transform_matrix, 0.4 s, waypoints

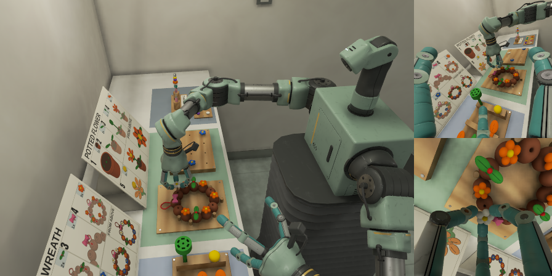R 566 -47 80, 0 0 -100, -11 99 0, 23, tips 0 -18 146, 17 10 146, -18 10 146. L 407 291 294, 52 -85 -7, -82 -52 23, 142, tips 0 82 147, 71 -41 147, -71 -41 147. Base. Camera 515 683 871, -6 -77 -63, -100 9 -1
right matrix: -0.994 -0.112 -0.001 0.566 -0.112 0.994 0.002 -0.047 0.000 0.002 -1.000 0.080; gripper: 0.023; thumb: 0.000 -0.018 0.146; index: 0.017 0.010 0.146; middle: -0.018 0.010 0.146
left matrix: 0.230 -0.824 0.518 0.407 0.060 -0.519 -0.853 0.291 0.971 0.227 -0.070 0.294; gripper: 0.142; thumb: 0.000 0.082 0.147; index: 0.071 -0.041 0.147; middle: -0.071 -0.041 0.147
base: 0.000 0.000 0.000

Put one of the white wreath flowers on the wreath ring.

right matrix: -0.992 -0.128 0.002 0.566 -0.128 0.992 -0.001 -0.047 -0.002 -0.002 -1.000 0.072; gripper: 0.008; thumb: 0.000 -0.014 0.145; index: 0.010 0.006 0.143; middle: -0.011 0.007 0.144
left matrix: 0.229 -0.824 0.518 0.407 0.059 -0.519 -0.853 0.290 0.972 0.225 -0.070 0.294
base: 0.001 0.001 0.000
